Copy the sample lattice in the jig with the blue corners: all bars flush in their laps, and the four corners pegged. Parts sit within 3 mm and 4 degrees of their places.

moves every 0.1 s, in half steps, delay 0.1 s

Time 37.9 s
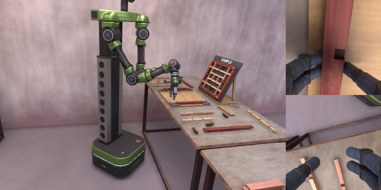C520 R562632614500600500492500600039t500471645i512527647m488527647e485610653 L586663758502600503523502403024t500520644i512479647m488479646e497624760

L493502499
L496502500500498500500
L498506501
L500506500
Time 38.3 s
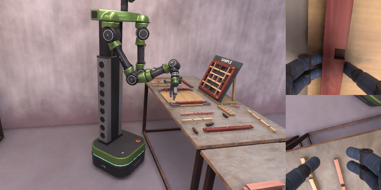C520 R562632614500600500492500600039t500471645i512527647m488527647e485610653 L586664758502600503523502403024t500520644i512479647m488479646e497624759

L499506503
L497504503
L496502506
L496500506
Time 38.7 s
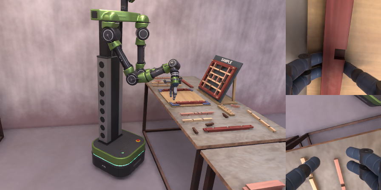C520 R562632614500600500492500600039t500471645i512527647m488527647e485610653 L586665758502600503524502403024t500520644i512479646m488479646e497624759

L496500506
hold
hold
hold
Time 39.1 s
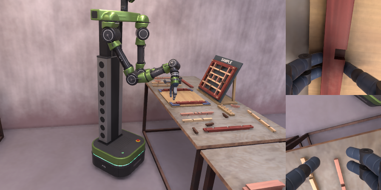C520 R562632614500600501492499600039t500471645i512527647m488527647e485610653 L585665759502600502523502403025t500521645i512479646m488479646e497624759

L497502503t500490497i500509497m500509498
Lt500499500i500501500m500501500
Lt500501500i500498500m500498500
L498502501t500502500i500497500m500497500
L498502501t500503500i500496500m500496500
Lt500504500i500496500
hold
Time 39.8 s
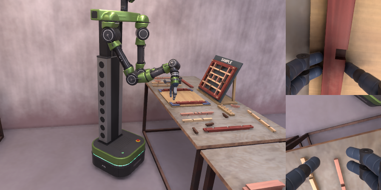C520 R562632614500600500492499600039t500471645i512527647m488527647e485610653 L585665759502600503524502403032t500524644i512475647m488475646e497624759

Lt500504500
Lm500498500
Lt500503501
L497496499t500503501
L498488501
L499474503
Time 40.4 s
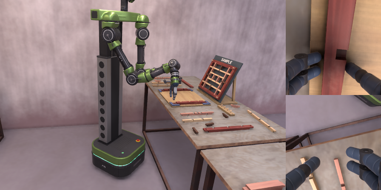C520 R562632614500600500492500600039t500471645i512527647m488527647e485610653 L585664759502600503524502403036t500527645i512474647m488474646e497624759

L502460506500496500500t500500501i500499500
L511450521500484500500
L528446545500468500500
L547454576500448500500
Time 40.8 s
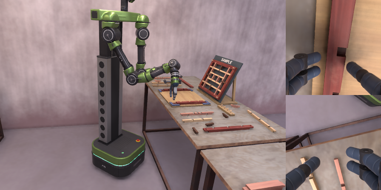C520 R562632614500600500492499600039t500471645i512527647m488527647e485610653 L587658761502600503528502404038t500528646i512473647m488473646e500624760

L567466606498430501500t500501500
L578480628498418501500
L584490638498412501500
L587494644500412500500
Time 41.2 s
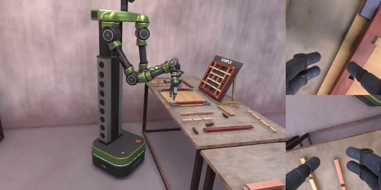C520 R562632614500600501492499600039t500471645i512527647m488527647e485610653 L598653779500600502563502423038t500529646i512473647m488473646e511623765

L587498645502412499500
L589498645501416497500
L589498645501418497500
L588496643501420497500
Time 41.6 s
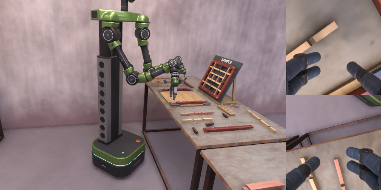C520 R562632615500600500492500600039t500471645i512527647m488527647e485611653 L613653803498600500593502463039t500529646i512473647m488473646e524619774

L587496644501422497500
L579496632503430497500
L570498614503440497500
L552498587503456497500
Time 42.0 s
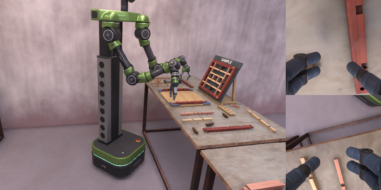C520 R562632615500600500492500600039t500471645i512527647m488527647e485611653 L627653826499600499600501506039t500529646i512473647m488473646e538611784

L532498556503472497500
L516496528502486499500
L507496510502494499500
hold
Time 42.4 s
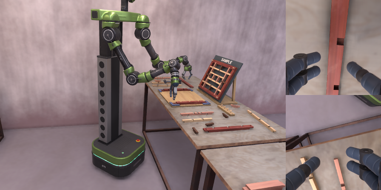C520 R562632615500600500492500600039t500471645i512527647m488527647e485611653 L633653836499600499597501522039t500529646i512473647m488473646e543607788

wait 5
L497498497
hold
hold
hold
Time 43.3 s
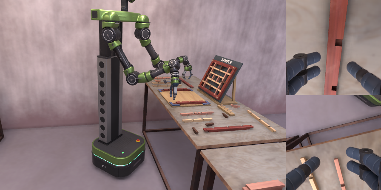C520 R562632615500600500492500600039t500471645i512527647m488527647e485611653 L633653836500600500597500523039t500529646i512473647m488473646e543607787

L497506499
L497516499
L498530501
L498538501
L498544501
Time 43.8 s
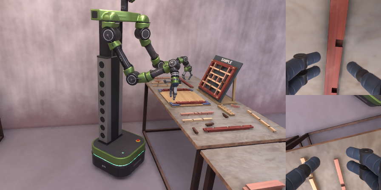C520 R562632614500600500492500600039t500471645i512527647m488527647e485611653 L633656836500600500597500523039t500529646i512473647m488473646e542607787

L498544501
L497540499
L496536500
L497526499501500497500
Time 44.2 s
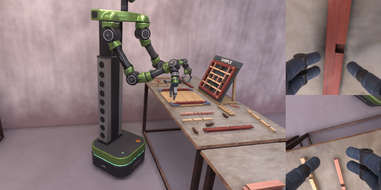C520 R562632615500600500492500600039t500471645i512527647m488527647e485611653 L634664836500600500597501523039t500529646i512473647m488473646e542607787

L497518499
hold
hold
hold
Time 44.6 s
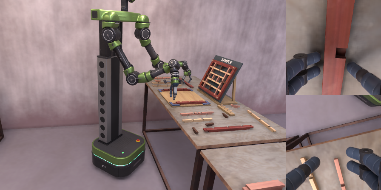C520 R562632615500600500492500600039t500471645i512527647m488527647e485611653 L633667836500600500597500523039t500529646i512473647m488473646e542608787

hold
Lt500494500i500505500m500504501
hold
Lt500494500i500505500m500505500
Lt500494500i500505500m500506500
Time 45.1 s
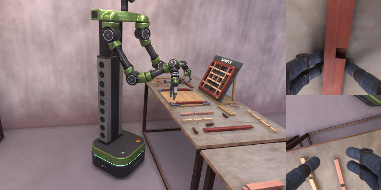C520 R562632615500600500492500600039t500471645i512527647m488527647e485611653 L634667836500600500597500523030t500524646i512477647m488477647e542608787

Lt500499500i500505500m500506500
Lt500498500i500501500m500501500
Lt500490497i500506498m500506498
Lt500481493i500512496m500512496
Lt500477490i500516494m500517494
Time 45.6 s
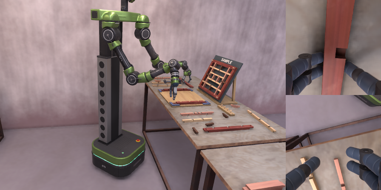C520 R562632615500600500492500600039t500471645i512527647m488527647e485611653 L634667836500600500597500523025t500521646i512479647m488479647e542608787

Li500516494
L496492500t500478491i500518494m500518493
L496484500t500479491
L496468500500500500500
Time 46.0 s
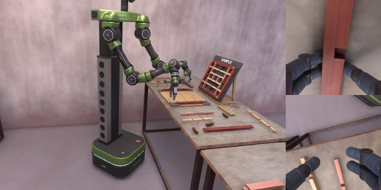C520 R562632615500600500492500600039t500471645i512527647m488527647e485611653 L633667836500600500597500523024t500520645i512479647m488479647e542608787

L490452498
L472440496
L444434491501502502500
L409438486500504504500
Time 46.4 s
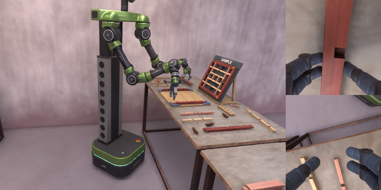C520 R562632615500600500492500600039t500471645i512527647m488527647e485611653 L630658835500600500597500523024t500520645i512479647m488479647e539610786

L377448480500506506500
L352462478501506508500
L337478473501504508500
L332490473499504509500
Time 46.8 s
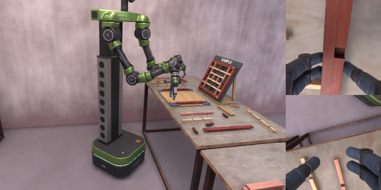C520 R562632615500600500492500600039t500471645i512527647m488527647e485611653 L608651832497600501598502520024t500520645i512479647m488479647e524618779

L330496472499502509500
L332498473500500511500
L332498473500498511500
L346498474499496509500
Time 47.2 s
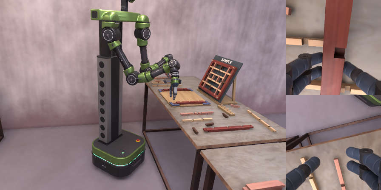C520 R562632615500600500492500600039t500471645i512527647m488527647e485610653 L580651827493600501598507519024t500520645i512479647m488479647e506623768

L364498477501496508500
L397498483500496506500
L434500489
L465500493
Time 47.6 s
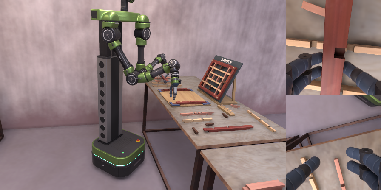C520 R562631614500600500492500600039t500471645i512527647m488527647e485610653 L561651824490599501597510522024t500520645i512479647m488479647e496624759

hold
hold
Lt500480492i500519493
hold
hold
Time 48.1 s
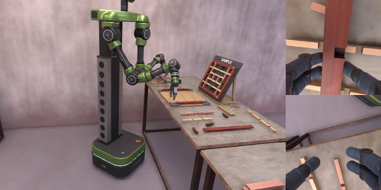C520 R562632615500600500492500600039t500471645i512527647m488527647e485610653 L559651824489599501597511522024t500520645i512479647m488479647e496624758

B501498500
B504494500
B509487500
B515479500
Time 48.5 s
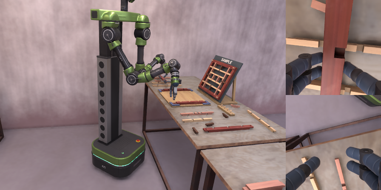C520 R562631612500600500492500600039t500471645i512527647m488527647e485610650 L559651821489599501597511522024t500520645i512479647m488479647e496624755

B520472500
B524466500
B527460499
B531455499
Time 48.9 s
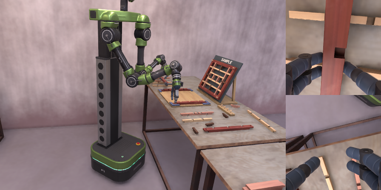C520 R563632594500600500492500600039t500471645i512527647m488527647e486610632 L560651803489599501597511521024t500520645i512479647m488479647e496624738

B534451500
B536447500
B538444500
B540443499
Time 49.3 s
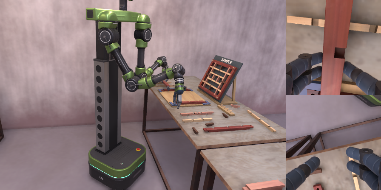C520 R564632567500600500492500600039t500471645i512527647m488527647e487610605 L561651776489599501597511521024t500520645i512479647m488479647e497624710

B541442499
B540442499
B539443500
B538444500
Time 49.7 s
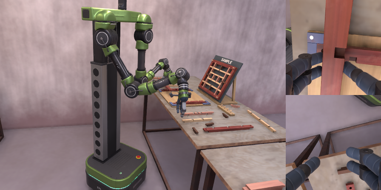C520 R565632536500600501492499600039t500471645i512527647m488527647e488610575 L563651745489599501597511521024t500520645i512479647m488479647e499624680

B537447500
B534451499
B531455499
B528460500
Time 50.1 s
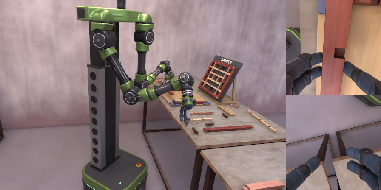C520 R566632509500600501492499600039t500471645i512527647m488527647e489610549 L564651719489599501597511521024t500520645i512479647m488479647e500624654

B524466500
B519472500
B514479500
B509486500
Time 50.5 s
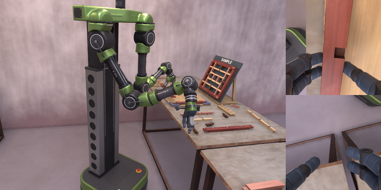C520 R567632494500600501492499600039t500471645i512527647m488527647e489611534 L565651703489599502597511521024t500520645i512479647m488479647e501624639

L498500505 B505493500
hold
hold
hold
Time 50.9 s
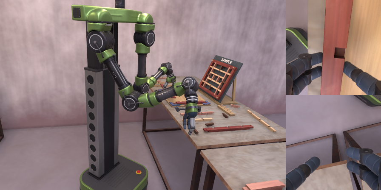C520 R567631493500600500492499600039t500471645i512527647m488527647e489611531 L565651702489599501597511521024t500520645i512479647m488479647e501624637

hold
Lt500481493i500520492m500519493
hold
hold
